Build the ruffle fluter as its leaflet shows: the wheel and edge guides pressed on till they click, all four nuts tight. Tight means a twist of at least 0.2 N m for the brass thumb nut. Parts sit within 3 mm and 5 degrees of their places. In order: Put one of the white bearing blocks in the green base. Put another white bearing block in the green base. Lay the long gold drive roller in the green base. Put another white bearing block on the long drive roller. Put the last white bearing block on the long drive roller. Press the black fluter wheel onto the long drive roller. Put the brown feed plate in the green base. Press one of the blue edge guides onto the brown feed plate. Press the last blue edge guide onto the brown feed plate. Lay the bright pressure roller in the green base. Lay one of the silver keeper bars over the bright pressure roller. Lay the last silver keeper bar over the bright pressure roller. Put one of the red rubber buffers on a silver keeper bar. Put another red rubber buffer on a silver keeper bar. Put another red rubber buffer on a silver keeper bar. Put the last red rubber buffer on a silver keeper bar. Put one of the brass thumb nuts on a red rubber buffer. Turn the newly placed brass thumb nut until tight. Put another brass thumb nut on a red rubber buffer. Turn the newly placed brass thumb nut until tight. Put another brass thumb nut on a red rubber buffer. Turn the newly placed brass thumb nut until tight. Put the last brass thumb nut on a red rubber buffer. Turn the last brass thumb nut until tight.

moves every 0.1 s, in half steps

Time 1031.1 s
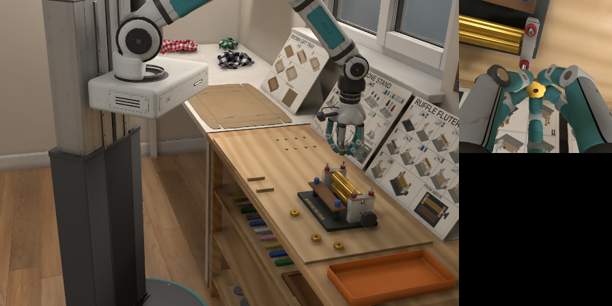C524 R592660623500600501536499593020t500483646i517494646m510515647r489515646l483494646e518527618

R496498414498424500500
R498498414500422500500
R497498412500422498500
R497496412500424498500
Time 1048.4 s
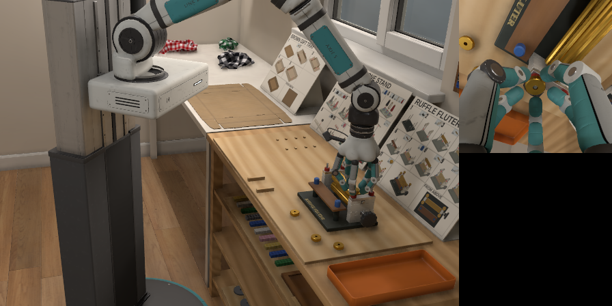C524 R591666576501600500600499502031t500477646i522493647m514519646r486519646l477493647e519532593

R500498498500398500500
R498498500500398500500
R496498500498398500500
R498498498498396498500
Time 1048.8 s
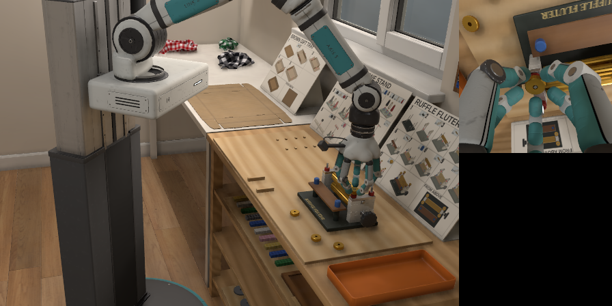C524 R591666576500600500570500572031t500477646i522493647m514519646r486519646l477493647e520532593

R498498498500396498500
R498498498500398500500
R498496500500398500500
R498498500500398500500
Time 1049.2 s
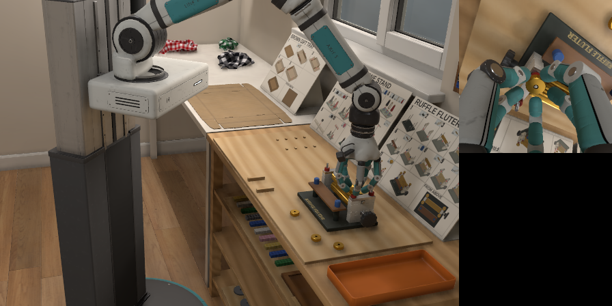C524 R591666576500600500499500600031t500477646i522493647m514519646r486519646l477493647e519532593

R496498500500398500500
R496498498500396500500
R498498498500396498500
R498498498500398498500
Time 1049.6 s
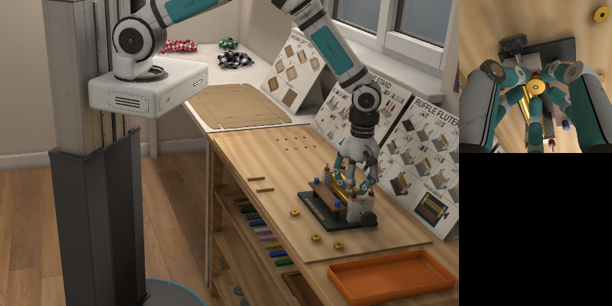C524 R591666576500600500429500571031t500477646i522493647m514519646r486519646l477493647e519532593

R498498500500418500500
R498498500500458500500
hold
hold
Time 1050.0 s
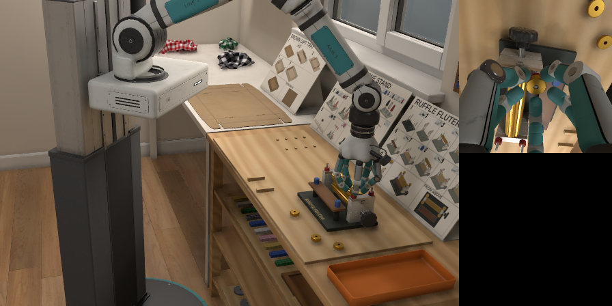C524 R591666576500600500412500548031t500477646i522493647m514519646r486519646l477493647e520532593

R498502498t500501500i499501500r501499500l501500500
R498508496t500505500i495502500m498497501r503496500l505501500
hold
Rt500505500i495502500m498496500r503496500l505502500
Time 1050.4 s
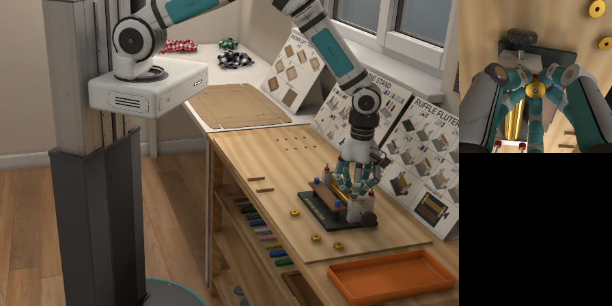C524 R591668576500600500412500548024t500481647i518494647m512517647r488517647l481493647e520533593

Rt500505500i495502500m497495500r500499500l505502500
R498498500500508500500t500500499i499500500m497495500l500500499
R496498500500544500500t500503498i494502497m497495497r504494497l506502497
R496500500500584500500t500508495i488504492m493490492r508488493l513504493
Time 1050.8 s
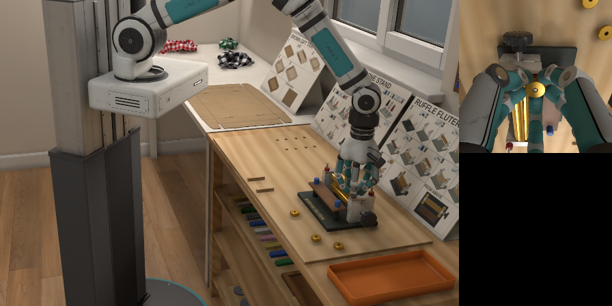C524 R591668576500600500426500567022t500481647i517494647m511515647r489516647l482494647e520533593

R498498500500602500500t500513493i483507489m490487489r511485490l518506490
R498498498500604500500t500514493i482507489m489486490r511484489l519506489
R498496498500604500500t500513493l518506489
R498496500500602500500i482508489
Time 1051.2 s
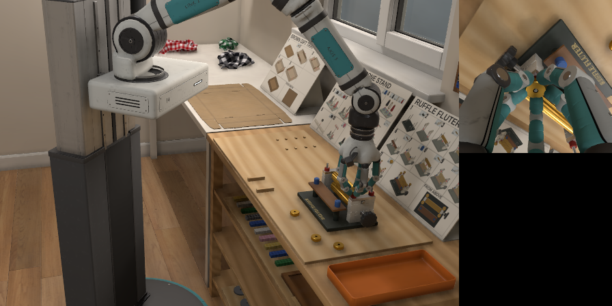C524 R591668576500600500495500600020t500483646i516494646m511515646r490516646l483494646e520533593

R498496500500602500500r509483490
R498496500500604500500
R498496500500604500500
R498496498500602498500
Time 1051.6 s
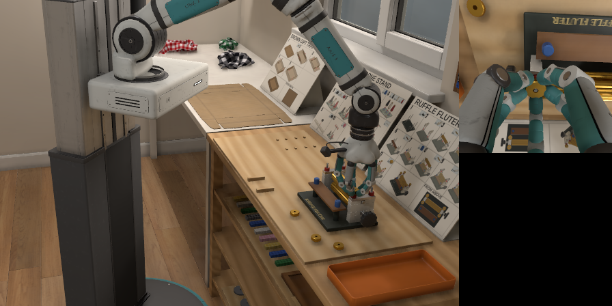C524 R591668576500600500566500575020t500483646i516494646m511515646r490515647l483494646e520533593

R500496498500602498500
R500496498500604500500
R500498498502604500500
R500498498502602500500
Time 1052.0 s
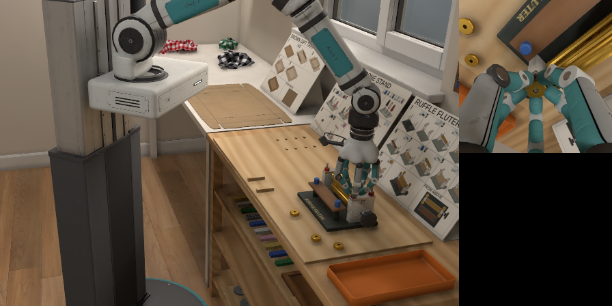C524 R591668576500600500600500507020t500483646i517494646m511515646r490515646l483494646e520533593

R500496498500602500500
R500496498500604500500
R500496498500604498500i483509489m489486490l517506490
R498496498500604498500
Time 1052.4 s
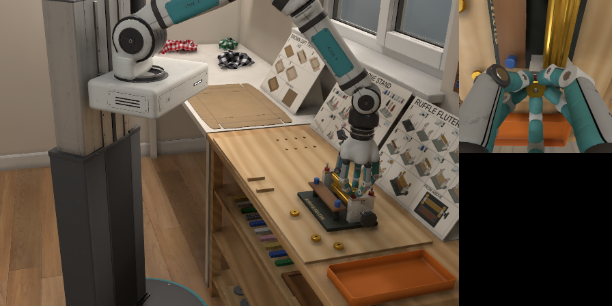C524 R591668576500600500576500435020t500483646i517494646m511515646r490515647l483494646e520533593

R498496498500602498500
R500498496500602500500
R498498496500604500500
R498496496500604498500
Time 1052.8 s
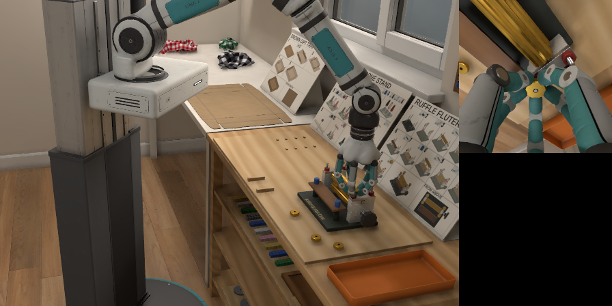C524 R591668576500600500508500400020t500483646i517494646m511515646r489515647l483494646e520533593

R498498496500602498500
R498498496502602500500
R498496496502604500500
R498498498500604500500
